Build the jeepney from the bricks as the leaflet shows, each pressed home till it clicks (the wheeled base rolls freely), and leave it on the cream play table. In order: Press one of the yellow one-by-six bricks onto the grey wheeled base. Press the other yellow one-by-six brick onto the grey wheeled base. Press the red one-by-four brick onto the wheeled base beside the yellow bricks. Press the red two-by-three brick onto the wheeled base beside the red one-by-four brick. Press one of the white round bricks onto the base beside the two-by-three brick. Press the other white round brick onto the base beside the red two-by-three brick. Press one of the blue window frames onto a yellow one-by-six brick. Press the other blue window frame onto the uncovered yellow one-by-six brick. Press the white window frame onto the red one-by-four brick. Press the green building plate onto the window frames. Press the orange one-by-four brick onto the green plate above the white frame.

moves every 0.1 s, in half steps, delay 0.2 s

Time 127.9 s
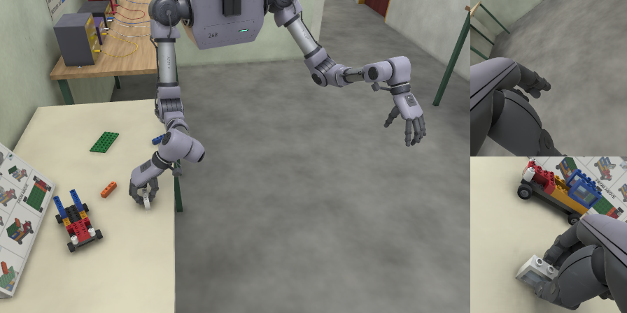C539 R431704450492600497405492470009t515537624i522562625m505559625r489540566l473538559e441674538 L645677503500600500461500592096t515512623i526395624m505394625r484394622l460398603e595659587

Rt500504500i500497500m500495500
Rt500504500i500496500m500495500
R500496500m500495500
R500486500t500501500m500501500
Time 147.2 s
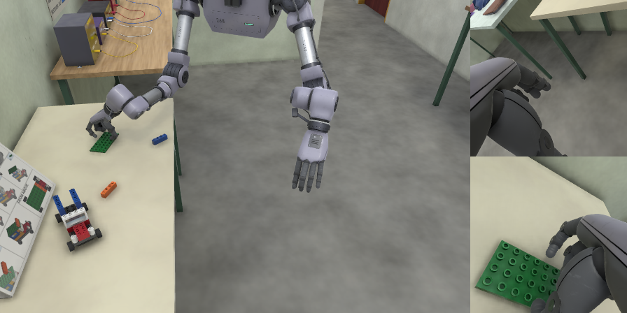C539 R372706536498600501405498531035t516512613i524581615m505544574r489540566l473538559e439667597 L554677449500600500537500593096t515512623i526395624m505394625r484394622l460398603e578659545

hold
R501506502
hold
Rt501503500i500497500
Rt501506499i500495499m500500498r500500498l500500498
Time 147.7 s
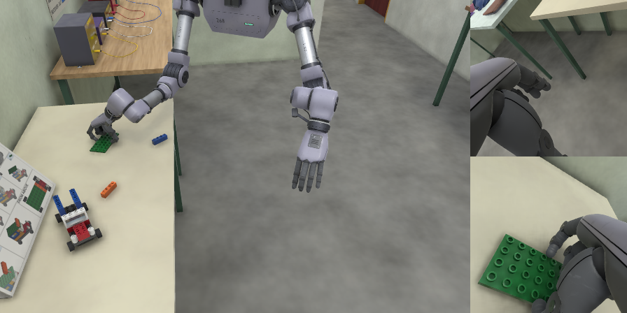C539 R372708536498600500405498531035t515512613i524581615m505544574r489540566l473538559e439667598 L554677449500600500537500593096t515512623i526395624m505394625r484394622l460398603e578659545

Rm500500497r500500497
Rt501506499i500494499m500500497l500500497
Ri500495499m500500497r500500497
Rm500500497r500500497l500500498
hold
Rm500500497r500501498l500501498
hold
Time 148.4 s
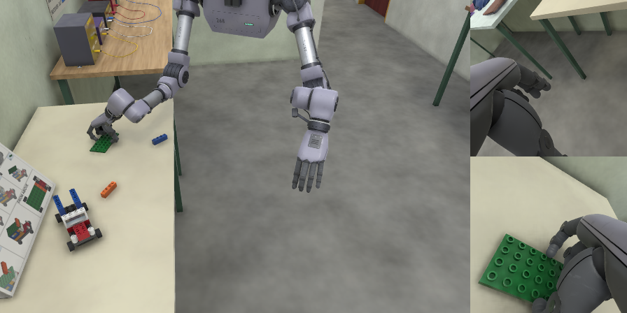C539 R372708535498600500405498531035t515512612i524581614m505544569r489540561l473538556e439668598 L554677449500600500537500593096t515512623i526395624m505394625r484394622l460398603e578659545

R501500502
R501488502
R496466498500498500500
R487440493500496500500t501507499i500493499m500500499r500501499l500500499
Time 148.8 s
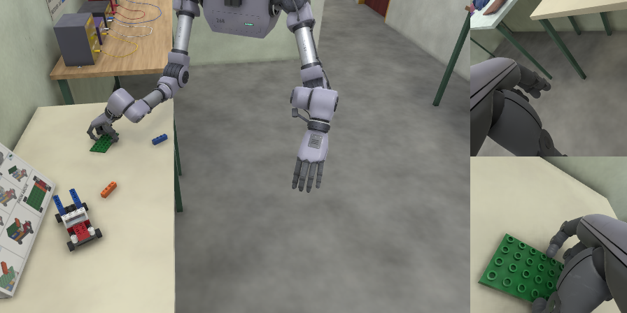C539 R372708536498600501405498531035t515513612i524581614m505544567r488541560l473539554e439668598 L554677449500600500537500593096t515512623i526395624m505394625r484394622l460398603e578659545

R471426482500488500500
R455420471500480500500t500509499i499491498m500501498r500501498l500501498
R443418465500476500500
R442422464500474500500t501509499m500501498r500501498l500501498
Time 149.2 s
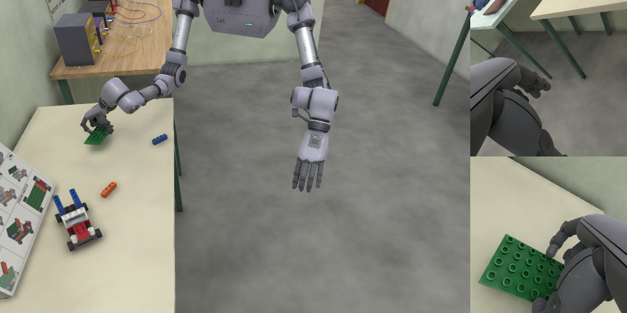C539 R367693532498600500403498523035t515513612i524581614m505544566r488542558l473539553e434664594 L554676449500600500537500593096t515512623i526395624m505394625r484394622l460398603e578659545

R448434469500478500500
R463456478500484500500
R480474487498490501500
R492490496
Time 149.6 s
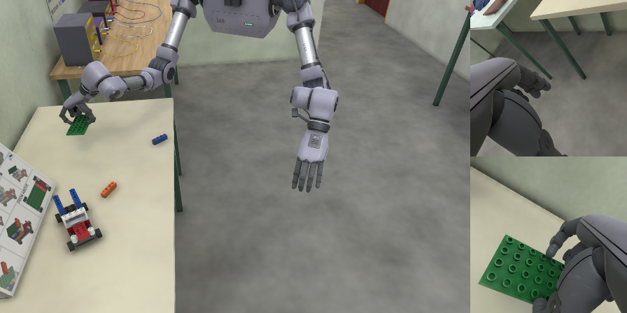C539 R356679526499600500400499507035t515513612i524581614m505545564r488543557l472540551e425657588 L554676449500600500537500593096t515512623i526395624m505394625r484394622l460398603e578659545

hold
hold
hold
B502498504
B507493514
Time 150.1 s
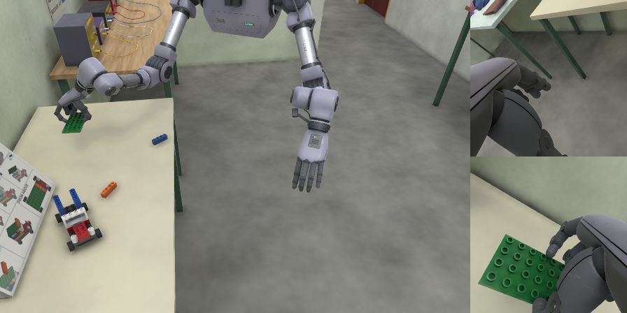C539 R355678525498600500400498505035t515513612i524581614m505545564r488543557l472540551e424656588 L554677449500600500537500593096t515512623i526395624m505394625r484394622l460398603e578659545

B514485527
B522477542
B529471554
B534467563
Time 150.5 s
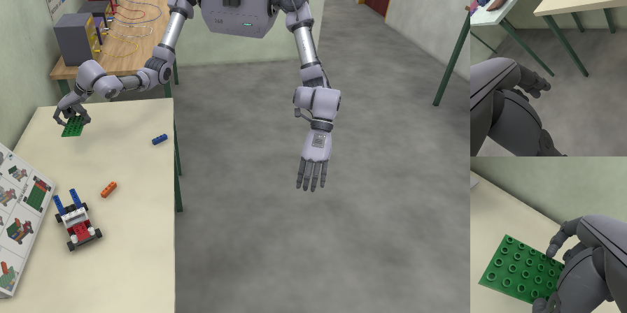C539 R356679515498600499400498500035t515513612i524581614m505545564r488543557l472540551e420657579 L559677450500600500532500595096t515512623i526395624m505394625r484394622l460398603e577659547

B537464569
B539463573
B539463572
B538464570
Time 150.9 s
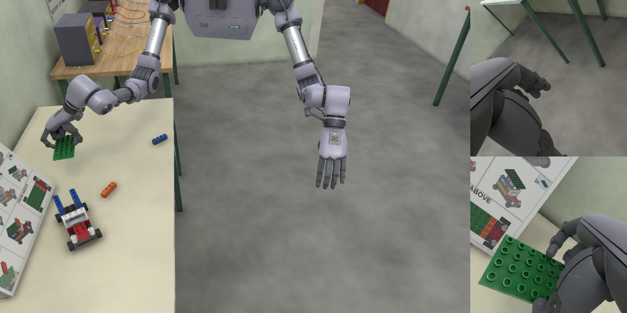C539 R361678477498600499402498480035t515513612i524581614m505545564r488543557l472540551e412656552 L573677453500600500513500599096t515512623i526395624m505394625r484394622l460398603e572659552

B533468563
B528472554
B523477544
B515485530
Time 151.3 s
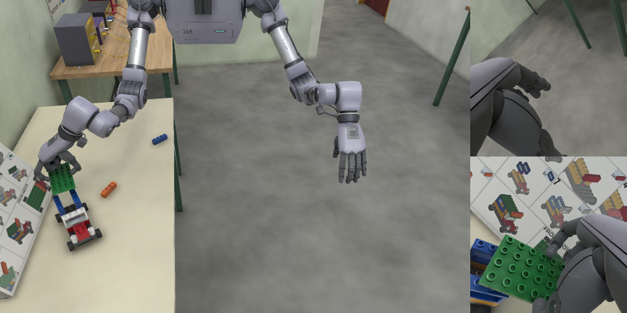C539 R375678441498600499408498461035t515513612i524581614m505545564r488543557l472540551e410656526 L587676459500600500493500600096t515512623i526395624m505394625r484394622l460398603e567659556

B507493514
hold
hold
hold
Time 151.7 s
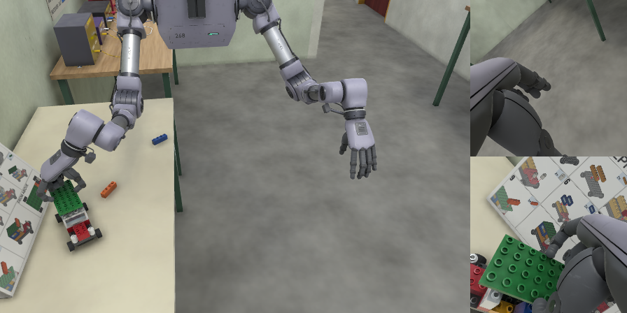C539 R382678428498600499411498454035t515513612i524581614m505545564r488543557l472540551e410656518 L592676462500600500486500599096t515512623i526395624m505394625r484394622l460398603e565659557

R500498497
hold
hold
hold
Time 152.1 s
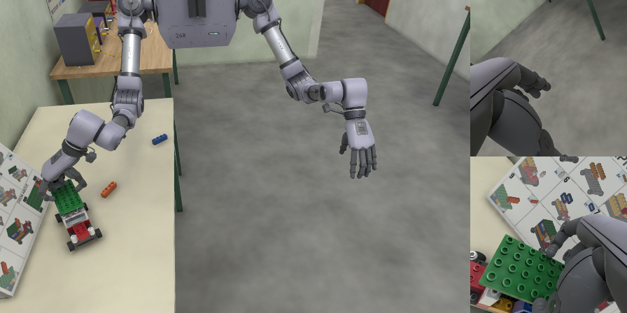C539 R382678429498600499411498455035t515513612i524581614m505545564r488543557l472540551e410656518 L592676463500600500486500599096t515512623i526395624m505394625r484394622l460398603e565659557

hold
R499510498
R499518498499500498500
R500524500
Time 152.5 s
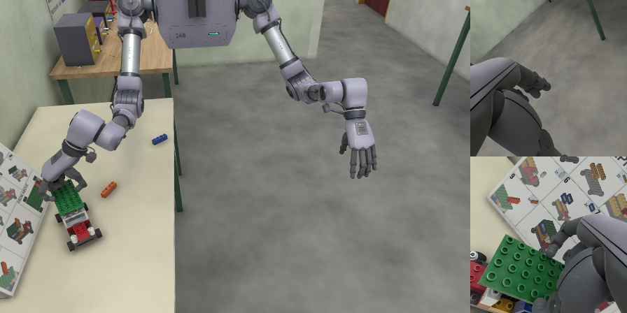C539 R382679428498600499411498455035t515513612i524581614m505545564r488543557l472540551e410657518 L592676463500600500486500599096t515512623i526395624m505394625r484394622l460398603e565659557

R500522500499498498500
R500514500
hold
hold
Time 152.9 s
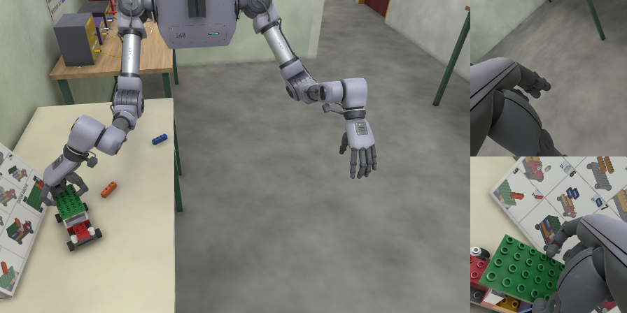C539 R382683428500600498411499454035t515513612i524581614m505545564r488543557l472540551e410658520 L592677463500600500486500599096t515512623i526395624m505394625r484394622l460398603e565659557

hold
R500502500
hold
R500504500
R500506500
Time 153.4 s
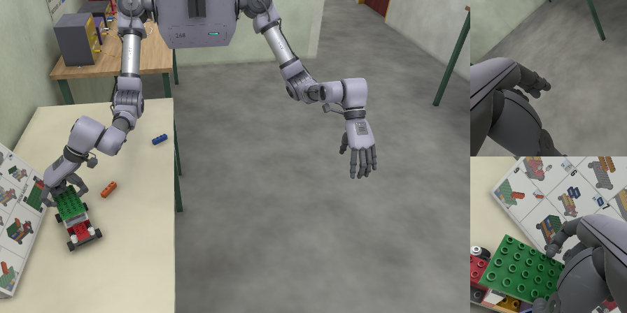C539 R382683428500600498411499454035t515513612i524581614m505545564r488543557l472540551e410658520 L592677463500600500486500599096t515512623i526395624m505394625r484394622l460398603e565659557

R500508500
R500506500
R500506500
R500506500
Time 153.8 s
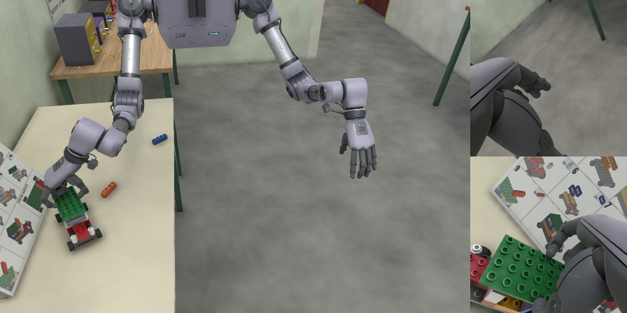C539 R382685428500600498411499454035t515513612i524581614m505545564r488543557l472540551e410658520 L592677463500600500486500599096t515512623i526395624m505394625r484394622l460398603e565659557

hold
hold
hold
R502518503503500500500
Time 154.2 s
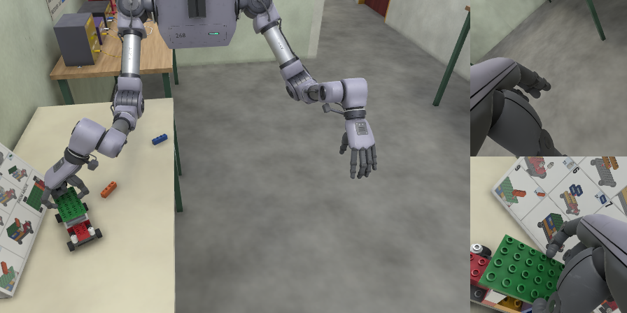C539 R382685428500600497411498454035t515512612i524580614m505545564r488543557l472540551e410658520 L592676463500600500486500599096t515512623i526395624m505394625r484394622l460398603e565659557

R503532508504500499500
R506544511506500498500
R507550515
R506552518506500498500
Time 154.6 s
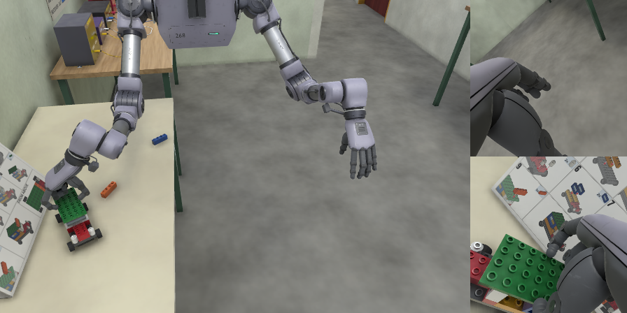C539 R382686428500600498411499454036t515512611i524581613m505545564r488543557l472540551e410658520 L592676462500600500486500599096t515512623i526395624m505394625r484394622l460398603e565659557

R505548519t501508501i499492501m500500499r500500499
R500526513504500499500t501505501i499494501m500499500r500499500l500500501
R498506507503500500500t501504501i500495501m500500501r500499501
R498502504501500502500t500501500i500499500m500500501r500500501
